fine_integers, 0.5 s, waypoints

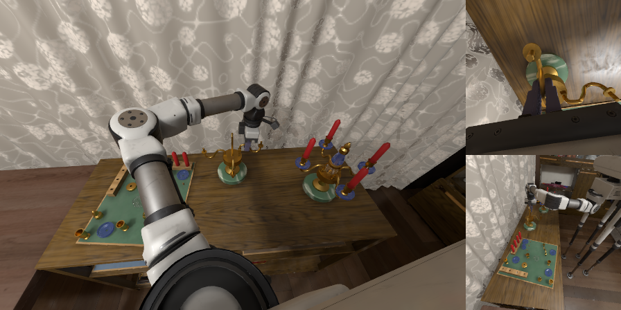R 716 -228 954, 2 9 -100, -96 27 0, 8. Base. Camera 246 -23 1445, 66 -20 -73, -29 -96 0
71587,-22762,95407,-18556,24447,863,833,0,0,0

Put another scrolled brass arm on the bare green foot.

71477,-22700,94993,-18446,24526,854,30,7,1,0
